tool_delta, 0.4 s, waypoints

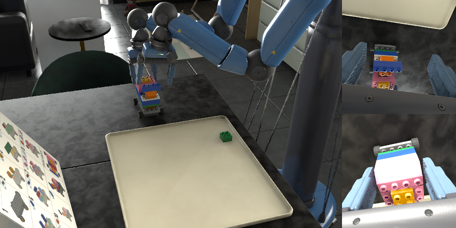R -107 684 1336, 6 99 -9, 97 -3 26, 71. L -61 596 1152, -18 98 4, -95 -16 -27, 94. Base. Camera 1542, -1 53 85, 100 1 0

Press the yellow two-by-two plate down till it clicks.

R497500479505500499500 L500500500 B500500500
